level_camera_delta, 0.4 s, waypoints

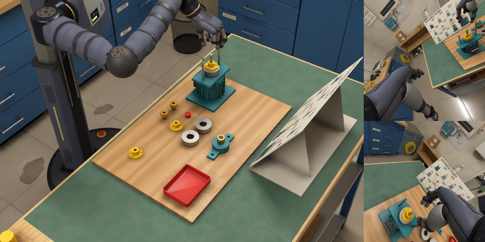R 69 1006 1403, -1 100 0, 98 0 -21, 32, tips 15 23 124, 24 70 126, 6 71 125, -10 40 66, -22 39 60. L 13 931 1803, 0 100 0, -89 0 45, 96, tips 15 12 123, 21 -106 124, 4 -106 125, -13 -107 122, -28 -104 102. Base. Camera 1261, -2 70 71, 100 3 0

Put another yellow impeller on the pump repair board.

R502511507500500500499t500500500i500500499m500500499r500499500l500500500 L500499499 B500500500
